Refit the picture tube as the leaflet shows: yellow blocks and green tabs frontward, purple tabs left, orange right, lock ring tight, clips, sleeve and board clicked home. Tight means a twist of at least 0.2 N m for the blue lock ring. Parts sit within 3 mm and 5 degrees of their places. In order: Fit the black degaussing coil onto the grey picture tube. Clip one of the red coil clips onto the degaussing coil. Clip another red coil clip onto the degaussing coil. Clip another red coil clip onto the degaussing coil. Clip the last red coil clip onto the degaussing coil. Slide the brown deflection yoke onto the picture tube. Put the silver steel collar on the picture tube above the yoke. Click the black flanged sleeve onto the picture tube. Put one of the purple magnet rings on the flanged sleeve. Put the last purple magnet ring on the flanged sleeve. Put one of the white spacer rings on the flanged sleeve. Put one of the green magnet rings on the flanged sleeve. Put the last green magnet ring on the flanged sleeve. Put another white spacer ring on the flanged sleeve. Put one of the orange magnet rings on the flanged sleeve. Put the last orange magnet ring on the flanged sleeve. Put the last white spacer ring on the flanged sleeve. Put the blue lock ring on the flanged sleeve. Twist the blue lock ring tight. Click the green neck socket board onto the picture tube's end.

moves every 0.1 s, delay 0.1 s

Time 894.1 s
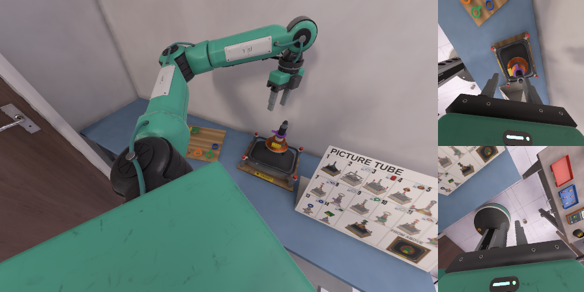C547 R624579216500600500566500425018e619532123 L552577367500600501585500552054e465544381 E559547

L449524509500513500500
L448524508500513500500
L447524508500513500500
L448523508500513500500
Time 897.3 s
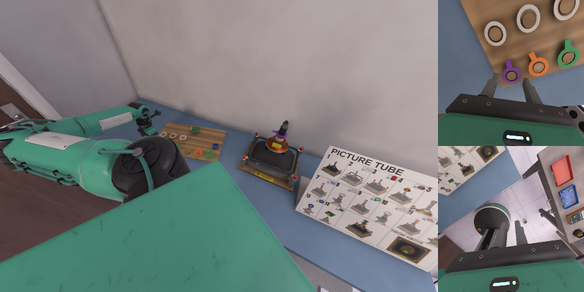C547 R625579216500600500566500425018e620532124 L407651393500600500574500433054e378568309 E559547

hold
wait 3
L500498499
hold
hold
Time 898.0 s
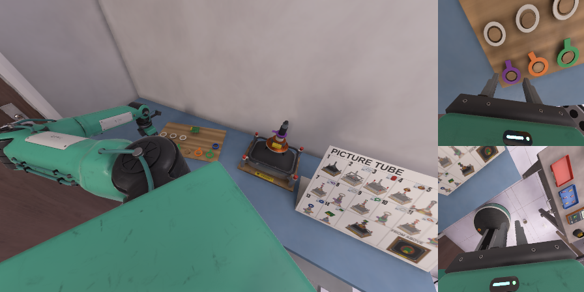C547 R625579216500600500566500425018e620532124 L407651393500600500573499432054e378568309 E559547

L500499499
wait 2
L500502499
L500506499
L500509499e501506501
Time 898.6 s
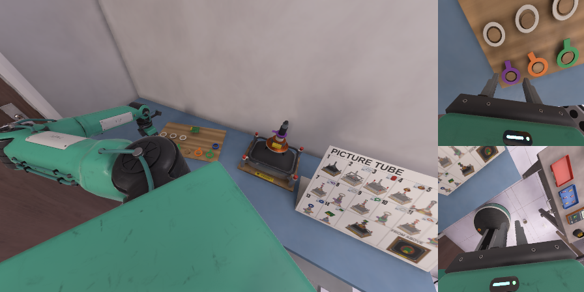C547 R625579216500600500566500425018e620532124 L407653393500600500573499432054e378568310 E559547

L500509499e501508500
L500507499e501505501
L499504499
hold
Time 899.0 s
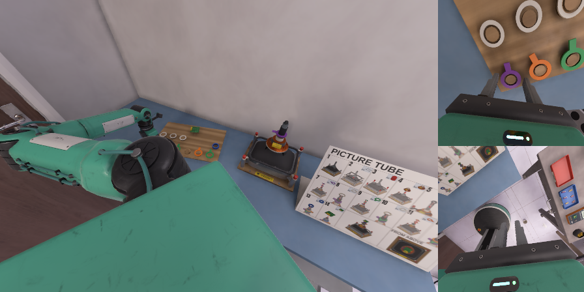C547 R625579216500600500566500425018e620532123 L407656393500600499573499432054e378570310 E559547

hold
L500499499501500500460
L500499499501500500460
L500499499500500500460
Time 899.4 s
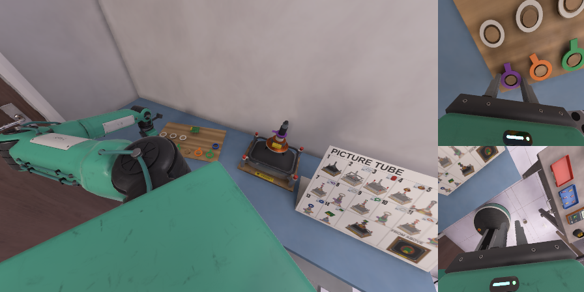C547 R625579216500600500566500425018e620532124 L407656393500600500573500432042e378570310 E559547

L500499499500500500490
L499499499500500500490
L499499499500500500490
hold
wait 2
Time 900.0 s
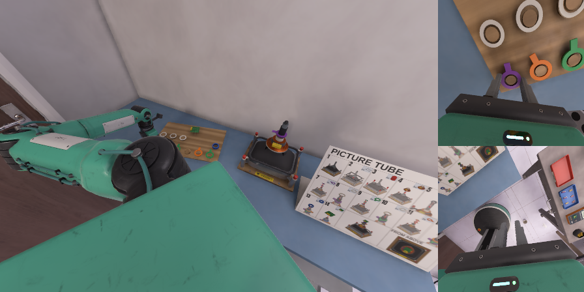C547 R625579216500600500566500425018e620532124 L407656393500600500573500432041e378570310 E559547

hold
L500492499
L502485499500499500500
L511479497500497500500
L522476494500494500500e499495499
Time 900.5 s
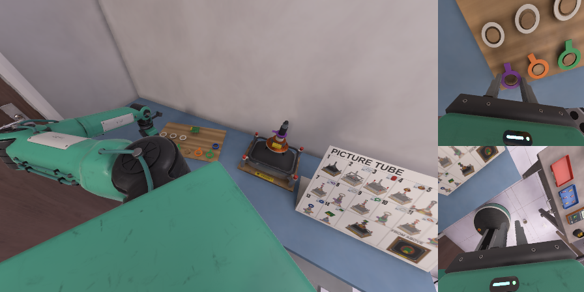C547 R625579216500600500566500425018e620532123 L408652393500600500574500433041e378569310 E559547

L536475492500491500500e500496502
L545476491500488500500e502496508
L550477490500487500500e504497513
L551478490499487500500e505499516
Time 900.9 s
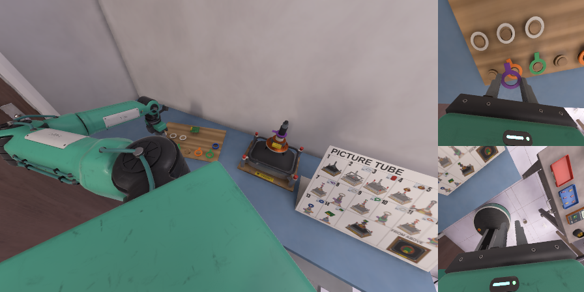C547 R625579216500600500566500425018e620532124 L424642390500600500583501444041e378567311 E559547

L551478490499487499500e507499520
L552477489500487499500e508500521
L551477489500487500500e510500525
L550477490500487500500e513500529
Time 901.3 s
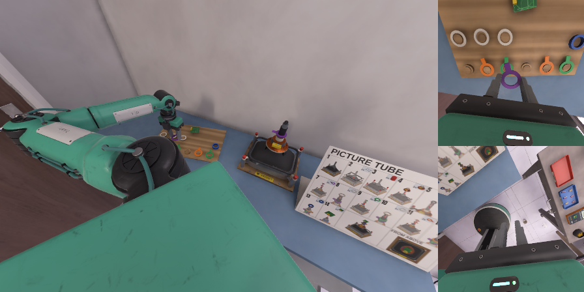C547 R625579216500600500566500425018e620532123 L446633386500600501592500461041e381566319 E559547

L550478490499487500500e515499532
L550478490499487500500e519498535
L550478490500487500500e523499537
L550477490500487499500e525498537
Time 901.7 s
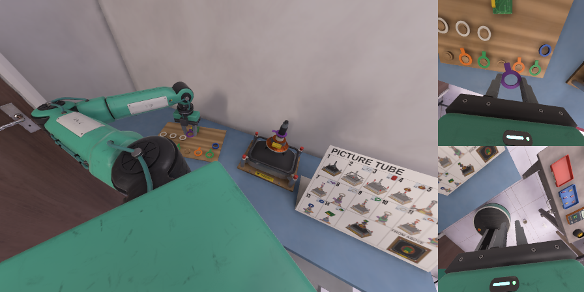C547 R625579216500600500566500425018e620532123 L467624382499600500598501479041e387566332 E559547

L550477489500487499500e528495538
L550477490500487500500e532493540
L551477490500487500500e537491541
L550478489500487500500e540491539
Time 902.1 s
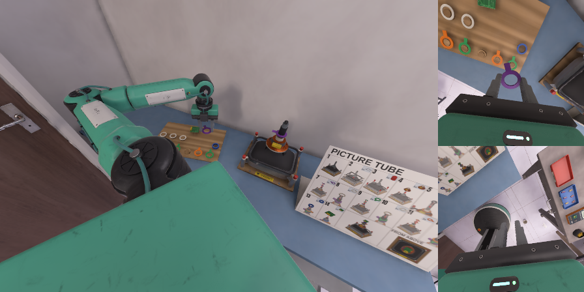C547 R625579216500600500566500425018e620532123 L488615379499600501600501498041e398563348 E559547

L551477490500487500500
L550477490500487500500
L550477489500487499500
L549478489500487499500
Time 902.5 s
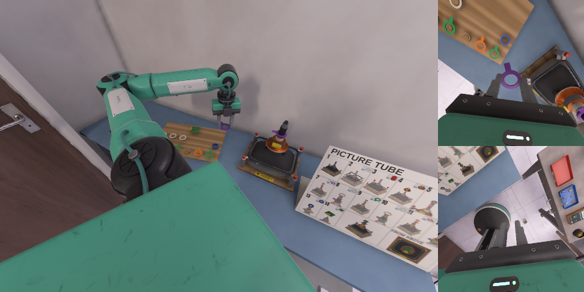C547 R625579216500600500566500425018e620532123 L510606375499600501599501517041e416559364 E559547

L550477489500487500500
L550477490500487500500
L551477490500487500500
L550478490500487499500e553482515
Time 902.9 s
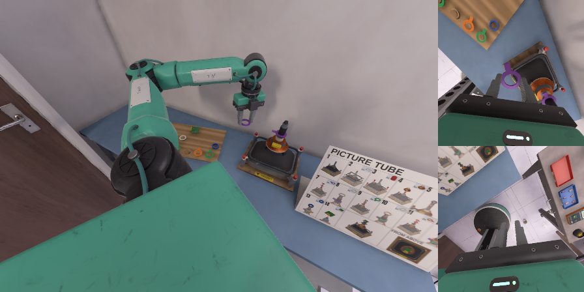C547 R625579216500600500566500425018e620532123 L534596371499600500593501538041e442552377 E559547

L550477490500487499500e554479511
L549477490500487500500
L549477490500487500500
L547480490500488499500
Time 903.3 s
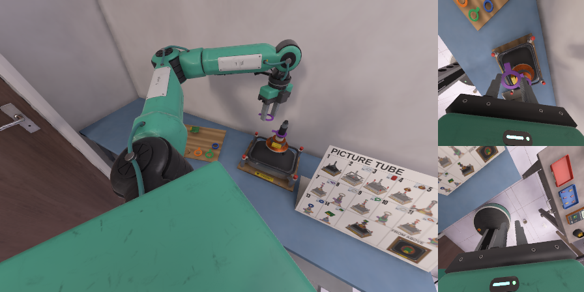C547 R624579216500600500566500425018e620532123 L552587367499600500585501553041e459545380 E559547

L537491492501490499500
L526501494501493500500
L515509497500496500500
L506512498500498499500
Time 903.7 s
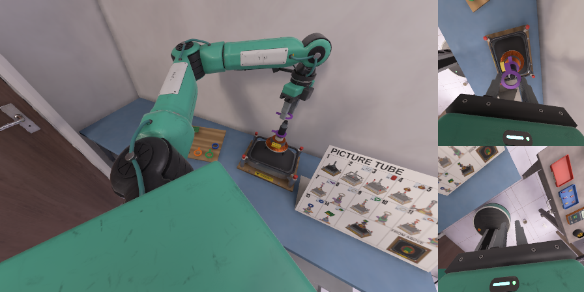C547 R624579216500600500566500425018e619532123 L567585365499600501577501563041e475541380 E559547

L500509499
hold
hold
hold
hold
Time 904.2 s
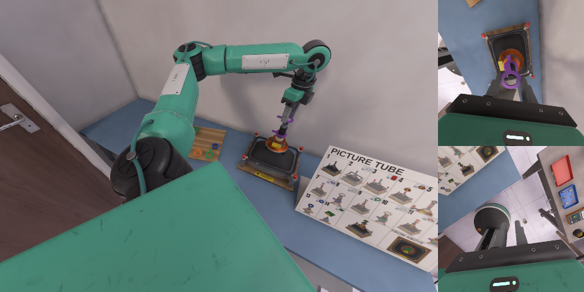C547 R624579216500600500566500425018e619532123 L568588364499600501577500564041e477542380 E559547

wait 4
L499504500
L499510500501501500500
L499515500
L499517500
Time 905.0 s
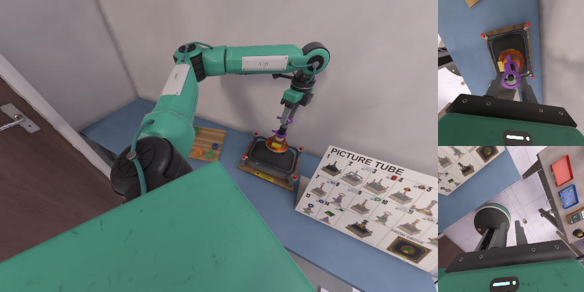C547 R624579216500600500566500425018e619532123 L568590365499600501577500564041e477543381 E559547

L499516500
L499512499
L499508499
L499505499e501499500
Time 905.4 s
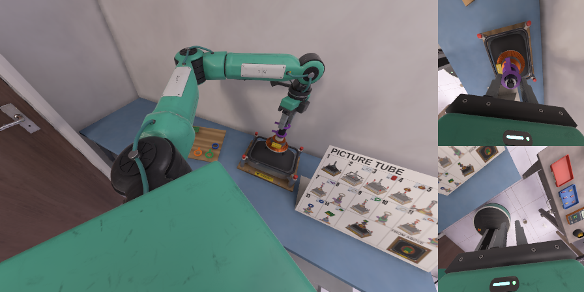C547 R624579216500600500566500425018e619532123 L568597365499600501577500563041e477545381 E559547

L499502500
hold
hold
hold
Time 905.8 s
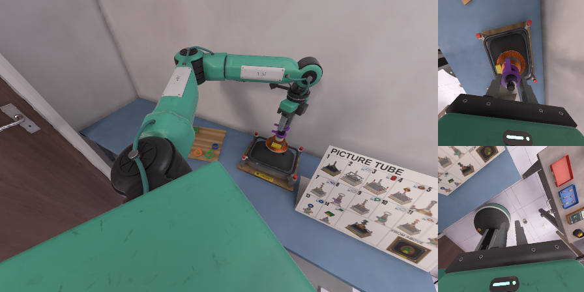C547 R624579216500600500566500425018e619532123 L568599365499600502577500563041e476545381 E559547

L499504499
L499510499
L499515499
L499515499
L499512499
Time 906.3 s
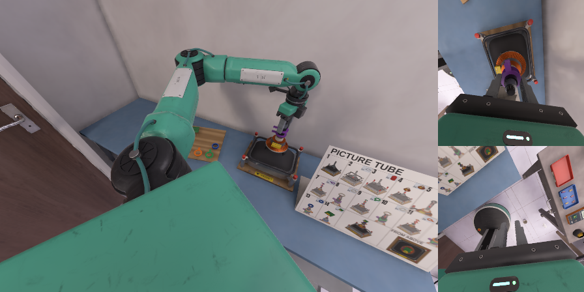C547 R624579216500600500566500425018e619532123 L568603365499600502577500563041e476547381 E559547

L499507500
L499503500
L499501499500500500512
L499499499
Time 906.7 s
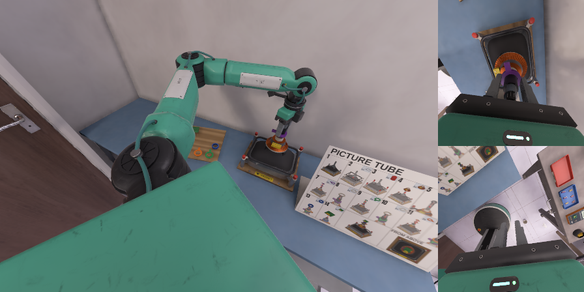C547 R624579216500600500566500425018e619532123 L568607365499600502577500563041e476548381 E559547

hold
hold
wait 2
L499493499
L499485499
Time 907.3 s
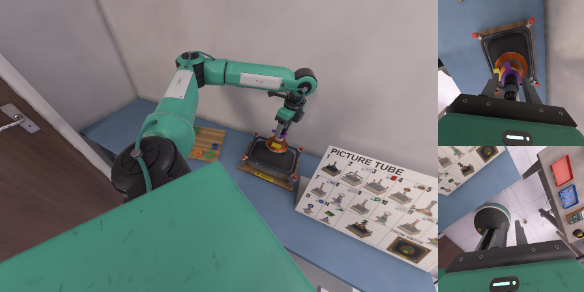C547 R624579216500600500566500425018e619532123 L568607365499600501577500563053e476548381 E559547

L499471499
L499459500
L499449499e504480497
L497446500
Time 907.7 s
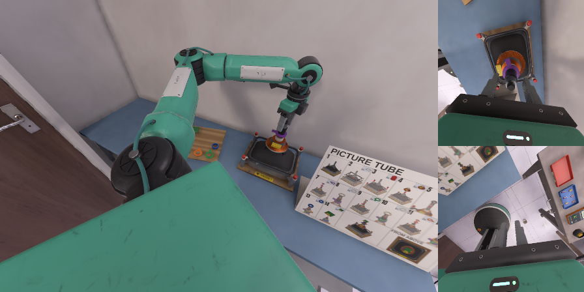C547 R624579216500600500566500425018e619532123 L568596365499600501577500563053e476545381 E559547

L491451502
L483462505500501500497
L471482510
L462500513500501500500
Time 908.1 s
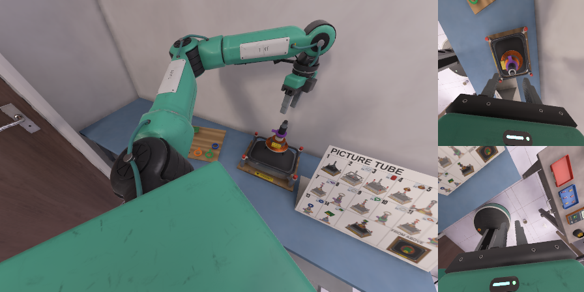C547 R624579216500600500566500425018e619532123 L564576366500600502578499563052e474538380 E559547

L456516515
L454524516499501500500
L453528516
L454528516500502500500
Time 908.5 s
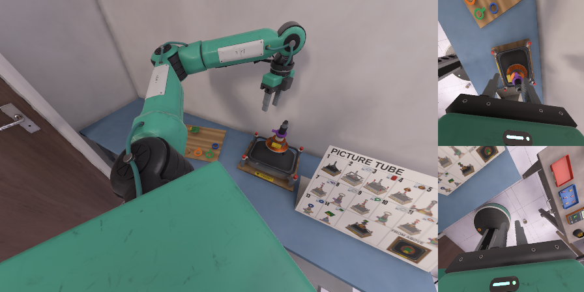C547 R624579216500600500566500425018e620532123 L547580372500600501578499562050e457544380 E559547

L454528516
L454528515
L454528515500501500500
L454528516
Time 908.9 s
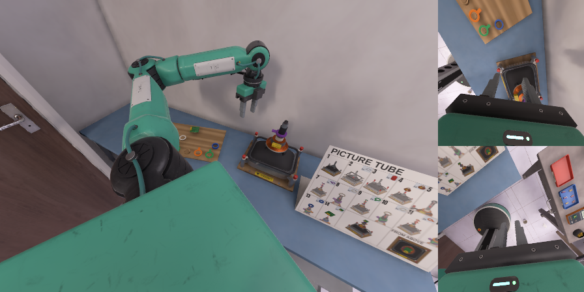C547 R625579216500600500566500425018e620532123 L528593379500600501580499561050e436552375 E559547

L455528516500502500500
L455528515
L454528515
L454527515500501500500e467511475
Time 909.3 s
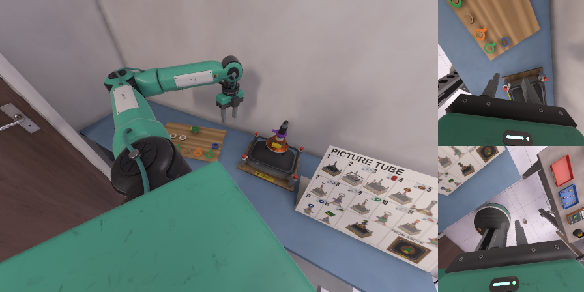C547 R625579216500600500566500425018e620532123 L507606386500600500581500559050e415559363 E559547

L454527516e471511476
L455528516500501500500e473510476
L454529516500502501500e474507476
L455527515e477505477
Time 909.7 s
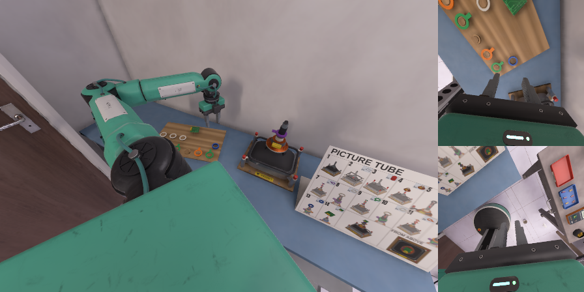C547 R625579216500600500566500425018e620532123 L490617392500600500582500558050e405563355 E559547

L454527515501501500500e479504477
L455527515e482503479
L455527515500501500500e485501482
L454528516e487501484
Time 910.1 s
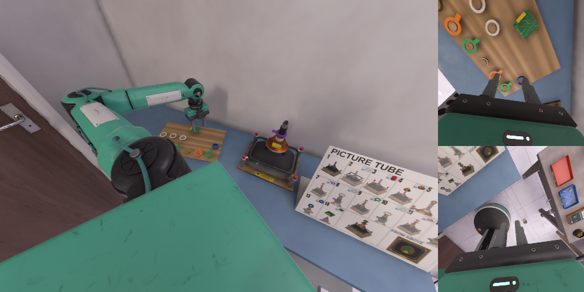C547 R625579216500600500566500425018e620532123 L471629399500600500583500556050e396565345 E559547

L455527516501501500500e490504486
L455527515501501500500e491503487
L462526512e494502491
L471525509500501500500e498501497
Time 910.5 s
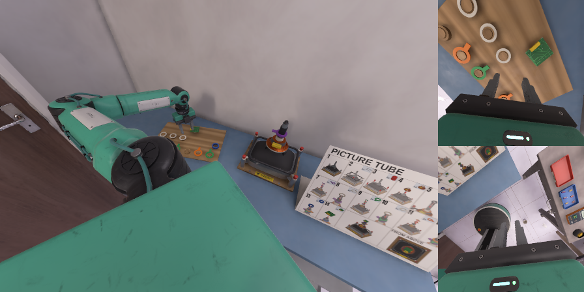C547 R625579216500600500566500425018e620532123 L450643406500600500584500554050e391566338 E559547

L484520506e501502501
L493515502
L499507499
hold
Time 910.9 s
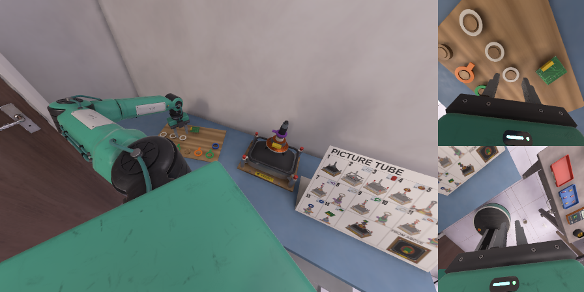C547 R625579216500600500566500425018e620532123 L444651408500600500584500554050e391566338 E559547

hold
hold
L500502499
L500505499
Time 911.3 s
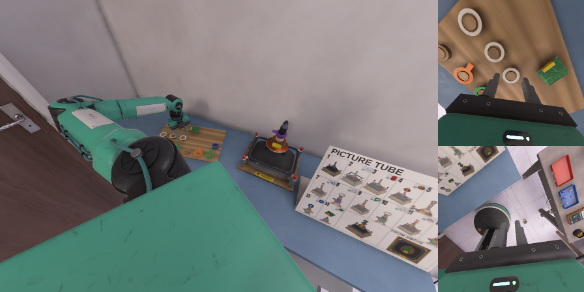C547 R625579216500600500566500425018e620532123 L444651408500600500584500554050e391566338 E559547

L500508499
L499508499
L499506498
L500503499
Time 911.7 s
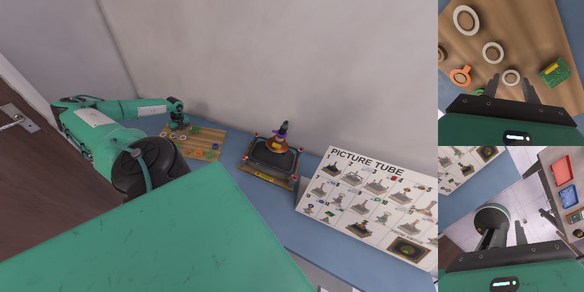C547 R625579216500600500566500425018e620532123 L444655408500600500584500554050e392566339 E559547

L500501499
hold
hold
L499499499500500500460
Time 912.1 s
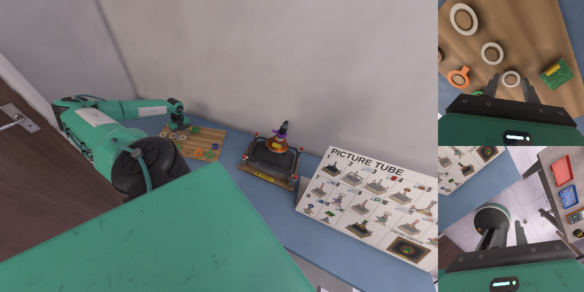C547 R625579216500600500566500425018e620532123 L444656408500600500584500554050e392566340 E559547

L500499499500500500460
L500499499500500500460
L500499498501500500490
L499499498501500500490
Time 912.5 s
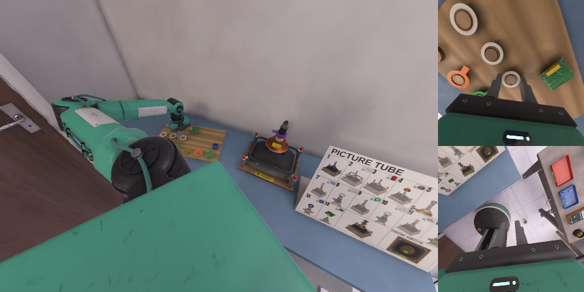C547 R625579216500600500566500425018e620532123 L444656408500600500584500554039e392566340 E559547

L499499499500500500490
hold
hold
hold
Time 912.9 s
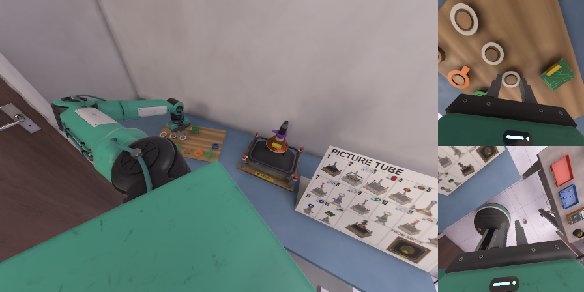C547 R625579216500600500566500425018e620532123 L444656408500600500584500554039e392566340 E559547

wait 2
L500492499
L502484498e497500496
L512476494500501500500e498501497
L525472489500502500500e500500500
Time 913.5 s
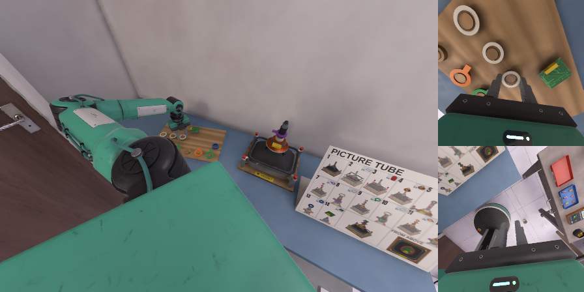C547 R625579216500600500566500425018e620532123 L444653408500600500584500554039e391566339 E559547

L537470486500503500500e505498507
L544472483500503500500e509495513
L548472482500503500500e512495517
L548473481500503500500e515498519
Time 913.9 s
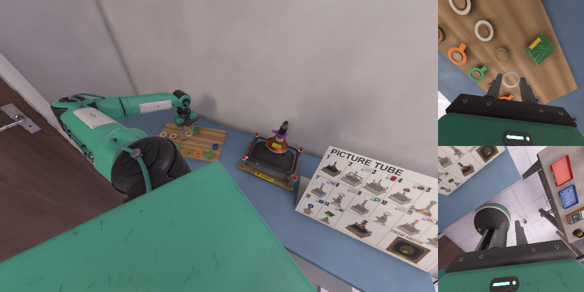C547 R625579216500600500566500425018e620532123 L459642403500600501586500551039e393565341 E559547

L547472482499503500500e516498520
L547472482499503500500e520497523
L548473482500503500500
L548472482500503500500
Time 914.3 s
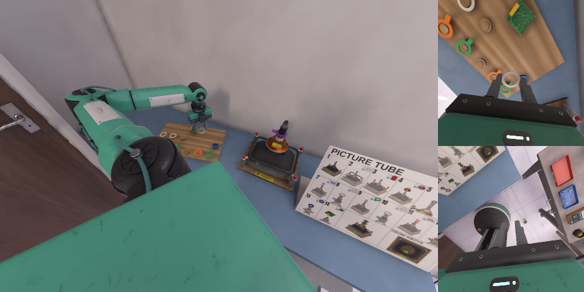C547 R625579216500600500566500425018e620532123 L479630396500600500588500547039e400564349 E559547

L548472481500504500500
L548472481500503500500
L547473481500503500500
L548472481499503500500
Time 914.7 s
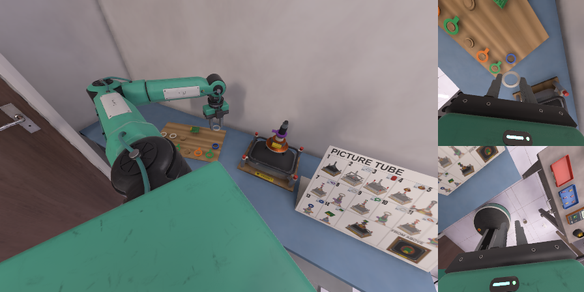C547 R625579216500600500566500425018e620532123 L499619389499600501590500543039e411561360 E559547

L547472482499503500500
L548472482500504499500
L547472482500504500500
L547472482500503500500e548482519
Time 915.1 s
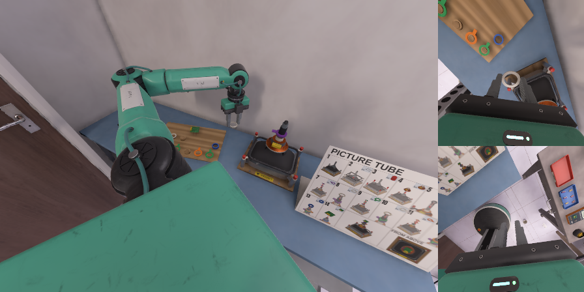C547 R625579216500600500566500425018e620532123 L522606381499600500593500537039e432555373 E559547

L548472481500503500500
L548472481500503499500
L547472481500503499500
L546473482500503500500
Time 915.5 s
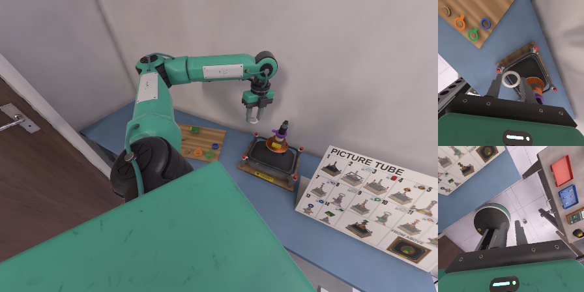C547 R625579216500600500566500425018e620532123 L540596374499600500594501534039e448548378 E559547

L547473482500503500500
L545475482500503500500
L537485485500503499500
L527496489e531490498
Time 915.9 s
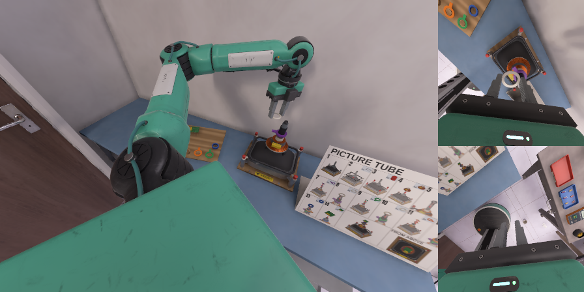C547 R624579216500600500566500425018e619532123 L560586367499600500595501530039e468541380 E559547

L515507494
L506511497
L501509499
L499503500
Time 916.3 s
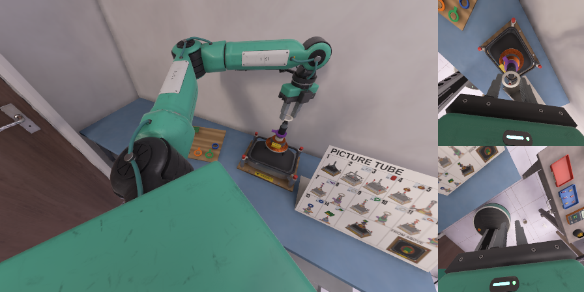C547 R624579216500600500566500425018e619532123 L568587365499600500596501529039e476539380 E559547

hold
hold
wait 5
L499504499
L499510499
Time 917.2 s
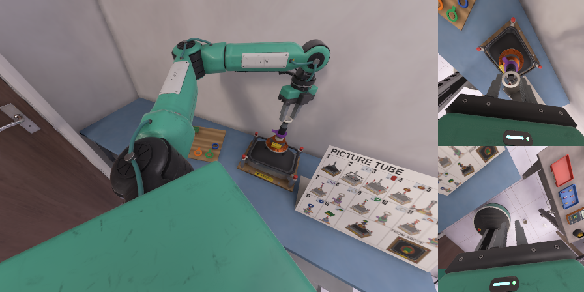C547 R624579216500600500566500425018e619532123 L568588365500600500596500528039e476540380 E559547

L499515500
L499516500
L499515500
L499512499
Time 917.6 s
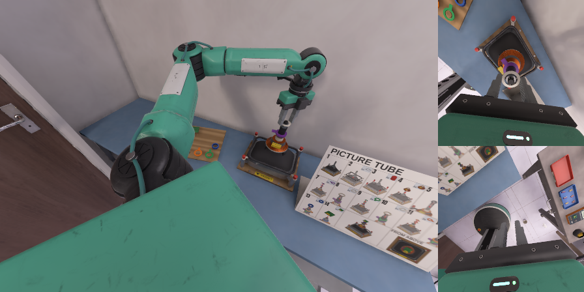C547 R624579216500600500566500425018e619532123 L568594365500600500596500528039e476542381 E559547

L499508499
L499505500
L499502500
hold
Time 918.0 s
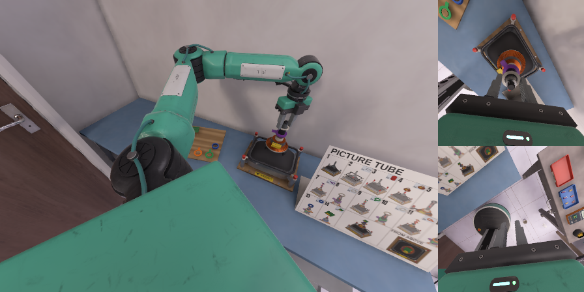C547 R624579216500600500566500425018e619532123 L568598365500600500596500528039e476544381 E559547

hold
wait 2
L499504499
L499509499
L499514500
